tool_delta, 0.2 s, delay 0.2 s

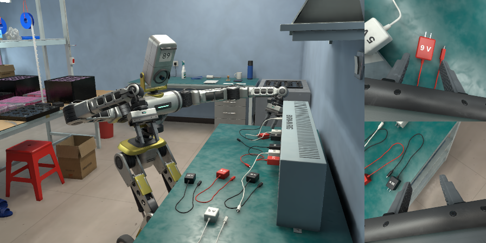R -139 400 1175, 28 84 -46, -85 0 -52, 54. L 493 529 1767, -39 91 -17, -40 0 92, 58. Base. Camera 605, -1 27 96, 100 3 0

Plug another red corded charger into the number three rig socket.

R500500500 L500499510500499500500
